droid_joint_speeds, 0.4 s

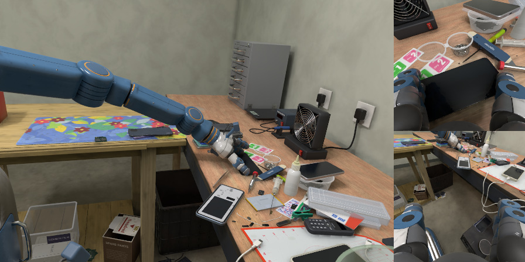R joints 79 72 44 140 -28 -16 -2, 367 -99 68, 57 70 -42, 78 -62 3, 115, tips 0 -72 116, 15 70 117, -15 70 117. L joints 45 87 51 41 -19 17 16, 746 379 23, 82 -21 -53, -30 -95 -9, 115, tips 0 72 116, 15 -71 117, -14 -71 117. Torso joints 124. Camera 392 -388 417, 23 91 -35, 97 -21 7

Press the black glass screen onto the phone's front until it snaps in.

[0.00, 0.00, 0.00, 0.00, 0.00, 0.00, 0.00, 0.00, 0.000, 0.000, 0.000, 0.000, 0.000, 0.000, 0.000, 0.000, 0.000, 0.01, -0.04, -0.03, 0.07, 0.01, -0.04, 0.04, 0.00, 0.000, 0.000, 0.000, 0.000, 0.000, 0.000, -0.004, 0.002, 0.001, 0.000]
